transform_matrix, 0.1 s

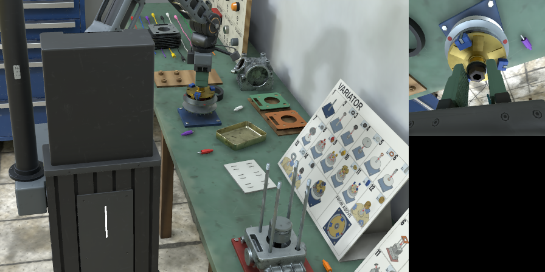R 319 -367 135, 0 0 -100, -96 26 0, 28. Base. Camera -1361 121 946, 83 -25 -50, -26 -96 6
matrix: -0.263 -0.965 -0.004 0.319 -0.965 0.263 0.002 -0.367 -0.001 0.004 -1.000 0.135; gripper: 0.028
base: 0.000 0.000 0.000

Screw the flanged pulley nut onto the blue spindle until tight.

matrix: -0.230 -0.973 -0.003 0.319 -0.973 0.230 0.002 -0.367 -0.001 0.004 -1.000 0.135
base: 0.000 0.000 -0.001
